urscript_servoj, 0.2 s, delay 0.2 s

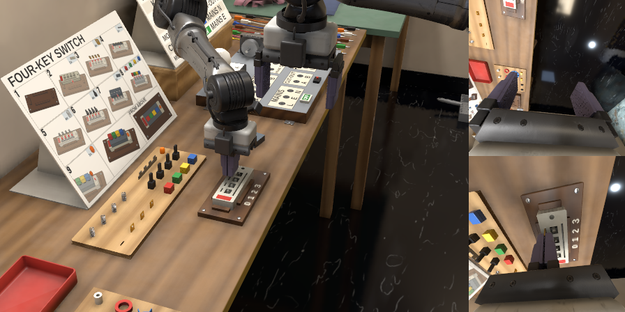R joints -2 34 -40 109 24 -85 44, 291 -214 856, 0 0 -100, 0 100 0, 1. L joints 70 11 -80 94 71 -97 80, 477 -39 1141, 0 0 -100, 0 100 0, 94. Torso joints 552. Base. Camera 1263 150 1528, -80 -29 -53, -35 94 0
servoj([-0.0410, 0.5928, -0.6968, 1.9102, 0.4160, -1.4829, 0.7616]) # right
rq_move(253) # right
servoj([1.2201, 0.1917, -1.4009, 1.6412, 1.2326, -1.6894, 1.4004]) # left
rq_move(0) # left
set_torso([0.552])
set_base([0.000, 0.000, 0.0000])

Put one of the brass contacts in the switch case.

servoj([-0.0417, 0.5857, -0.7007, 1.8839, 0.4099, -1.4611, 0.7544]) # right
rq_move(254) # right
set_base([0.000, 0.000, 0.0001])
